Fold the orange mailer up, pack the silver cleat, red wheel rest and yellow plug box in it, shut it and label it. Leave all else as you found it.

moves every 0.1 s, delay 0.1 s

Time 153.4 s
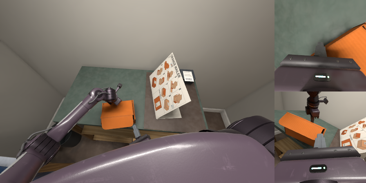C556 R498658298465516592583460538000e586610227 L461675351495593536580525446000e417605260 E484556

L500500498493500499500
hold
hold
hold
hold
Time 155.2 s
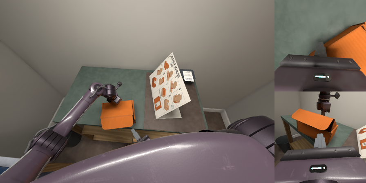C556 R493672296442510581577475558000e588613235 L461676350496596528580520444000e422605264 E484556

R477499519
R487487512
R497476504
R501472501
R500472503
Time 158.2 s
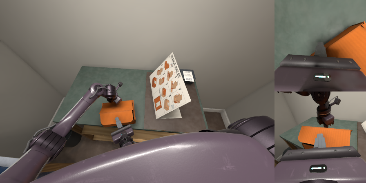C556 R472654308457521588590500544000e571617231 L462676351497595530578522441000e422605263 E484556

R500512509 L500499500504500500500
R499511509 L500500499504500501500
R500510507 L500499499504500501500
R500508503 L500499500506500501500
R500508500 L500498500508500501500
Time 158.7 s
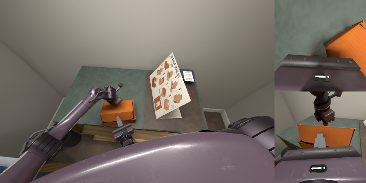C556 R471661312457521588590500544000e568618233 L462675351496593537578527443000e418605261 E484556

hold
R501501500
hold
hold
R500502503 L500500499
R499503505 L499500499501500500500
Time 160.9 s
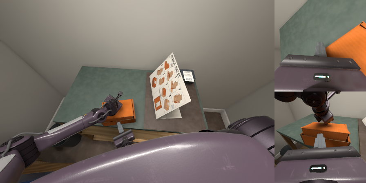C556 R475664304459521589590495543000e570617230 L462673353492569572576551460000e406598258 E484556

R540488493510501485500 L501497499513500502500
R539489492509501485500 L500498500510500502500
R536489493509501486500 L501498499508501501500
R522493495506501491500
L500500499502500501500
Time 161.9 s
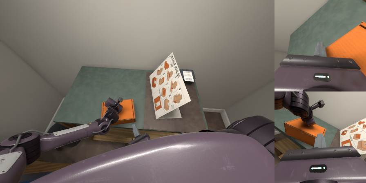C556 R497658299466516593583460537000e586611228 L461672353491552585575560471000e407598260 E484556

R546507504504501487500 L498459498e480482501
R554508503505501484500 L493458493499501498500e473481491
R555508503505501484500 L488469487497503495500
R553507504505501484500 L486480486495504491500
R552507504505501484500e523485510 L486490486492506489500
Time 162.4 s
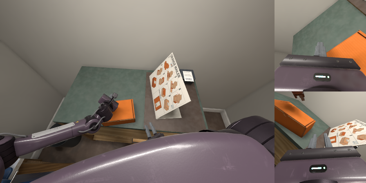C556 R522662302471516594571437532026e597605230 L457655349496555583577555467000e395590256 E484556

R552507506505501484500e520484505 L486495486491507488500
R552507508505502484500e516484498 L487496485491506487500
R552506512504502485500 L488496484491506487500
R550504517504501487500 L487497484490507487500
R547502523504501488500 L487497485490507487500
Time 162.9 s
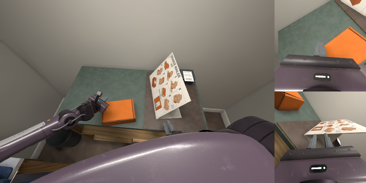C556 R551665307478515596549417525026e609596233 L450652342519567572582529451000e383582242 E484556

R545501528503501489500 L487497485491506487500
R544501531503501490500 L487497484491506488500
R543500531503501490500 L488496484491506489500
R542499530503501490500 L492497490494504493500
R542500530503501490500 L497499496498502497500
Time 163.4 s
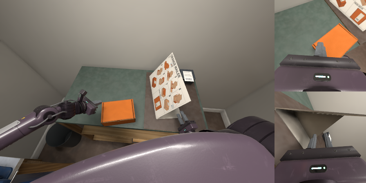C556 R575666324482513597531407519026e616590241 L443651333542571557579502439000e378573234 E484556

R543500531503501490500
R543499531503501490500
R542499530503501490500
R542499531503501489500
R540500532503501489500
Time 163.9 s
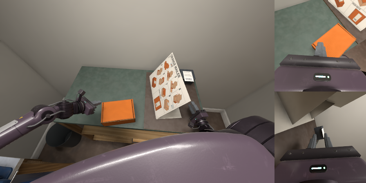C556 R599666341485510598513402512026e618589248 L442651333544571556579500438000e377572234 E484556

R537501534503501490500
R530504539502501493500
R521506545501501496500
R508508548
R498509549
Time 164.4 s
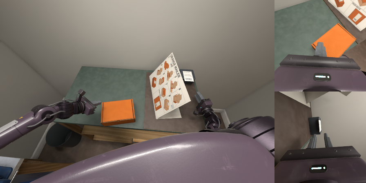C556 R615669367487508599500400508026e609599261 L442651333544571556579500438000e377572234 E484556

R493509549
R493507546
R495503528499500499500
hold
hold
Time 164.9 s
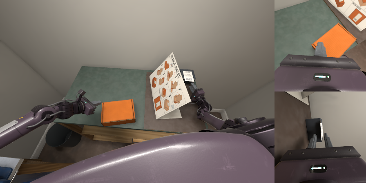C556 R613672385487508599499400508026e598606274 L443651333544571556579500438000e378572232 E484556

R501499497
L500499499
hold
hold
hold
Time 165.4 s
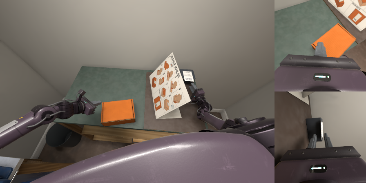C556 R613672386488509599499400509026e598606274 L443651333544571556579500438000e377572233 E484556

R499498498
R499497498
hold
hold
hold
R498499519500500500494
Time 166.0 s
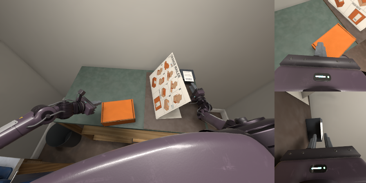C556 R613672386488509599499400509026e598605274 L443651333544571556579500438000e377572233 E484556

R497499536
R495498531
R496499514
R500498503
R500498498
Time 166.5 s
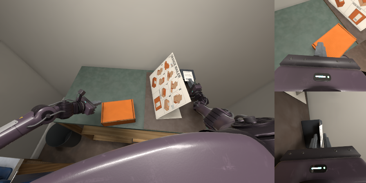C556 R612672397487509599499400509020e587606286 L443651333544571556579500438000e378572232 E484556

R500498497
R499498498500500500480
hold
hold
hold
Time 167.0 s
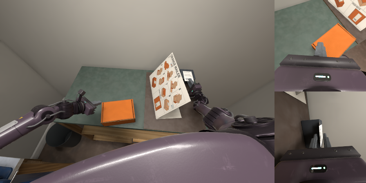C556 R611672398487509599499400509020e587606287 L443651333544571556579500438000e377572233 E484556

R500498498
hold
hold
R500501498
hold
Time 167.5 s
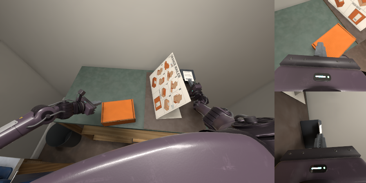C556 R611671398487508599499400508000e587606288 L443651333544571556579500438000e377572233 E484556

hold
R501499495
R500495490
R500486482e537491474
R498478477e545480473
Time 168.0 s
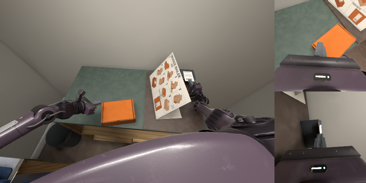C556 R612670395488509599499400509000e596604280 L443651332544571556579500438000e377572232 E484556

R497483482e530483483
R497493492e509494496
hold
hold
R499498500
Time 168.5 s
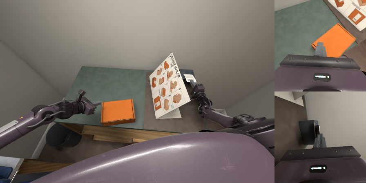C556 R611665390488509599499400509000e604600277 L443651333544571556579500438000e377573234 E484556

hold
R501494491
R502483475
R500477460
R495484450501499500500
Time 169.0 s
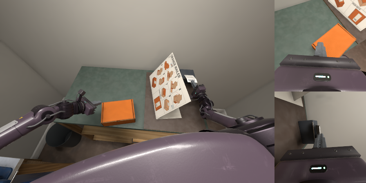C556 R611662385488509599499400509000e610595272 L443651333544571556579500438000e377572233 E484556

R490492446
R488496446501499500500
R487497447500498500500
R487498446
R488498445501499500500
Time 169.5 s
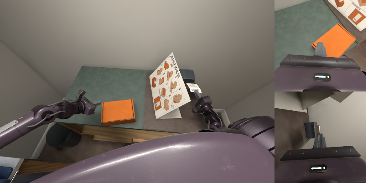C556 R607658357486510599499400509000e621583261 L443651333544571556579500438000e377573234 E484556

R488498445e503497478
R488498445501498500500e501499470
R488498445e499499465
R488498446501499500500e497499462
R487498446501499500500e494498459
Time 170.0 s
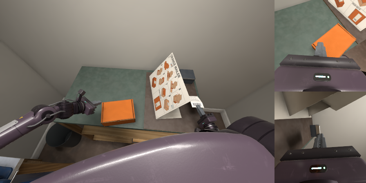C556 R600657325484509598499400509000e623579244 L443651333544571556579500438000e377573234 E484556

R488498446501498500500e491497457
R488498446e488496455
R486498447e486496458
R481498449500499500500e483495460
R472498456500498500500e484498469
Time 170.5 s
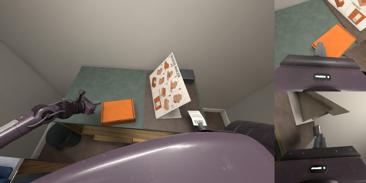C556 R594656298482509598498400509000e618577225 L443651333544571556579500438000e377573234 E484556

R460499470501498500500
R451499485501498500500
R447499496500498500500
R446500501500498500500
R445500503500497500500
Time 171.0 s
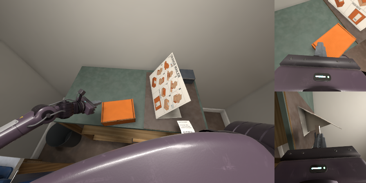C556 R571655285479509597498400508000e611579215 L443651334544571556579500438000e378573234 E484556

R445500503e490520505
R446500503500498501500e487522505
R446500506500497501500
R447500510500497500500
R448500514
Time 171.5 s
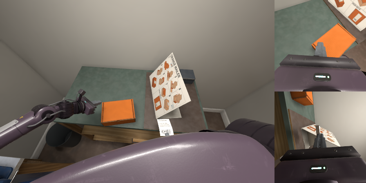C556 R540656287476508597498400508000e604591216 L443651334544571556579500438000e378573234 E484556

R450501518500498500500
R451501521500497500500
R452501522e473523506
R452501523499498500500e470522507
R452501524499498500500
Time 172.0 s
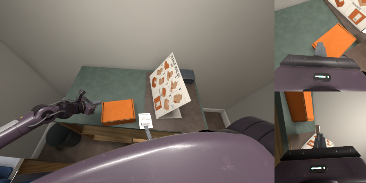C556 R512656298472508596497400508000e590604219 L443651333544571556579500438000e378573234 E484556

R452502524500497500500
R453502524
R453501524500498501500
R453501523499498501500
R461500519499498500500
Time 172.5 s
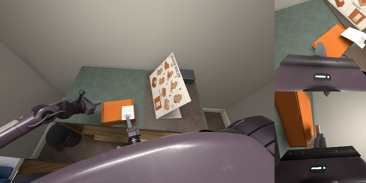C556 R485657312469508595498400508000e570616226 L443651333544571556579500438000e378573234 E484556

R480500510
hold
hold
hold
hold
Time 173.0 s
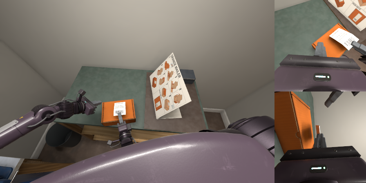C556 R474657317467509594497400508000e562618230 L443651333544571556579500438000e378573234 E484556

hold
R501500500
R502500500
hold
hold
